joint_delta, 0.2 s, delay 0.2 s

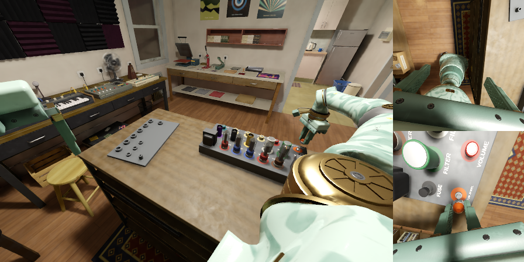R joints 91 108 -101 50 -108 95 -130, 99 -799 126, 0 0 -100, 66 -75 0, 24. L joints 135 10 -104 87 164 -107 104, 409 13 375, 0 0 -100, 0 -100 0, 110. Torso joints 378. Base. Head -47 35. Camera 107 -56 552, 56 -60 -57, -73 -68 0

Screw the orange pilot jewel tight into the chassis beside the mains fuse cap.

R504499490499505492500477 B500500500 E499500
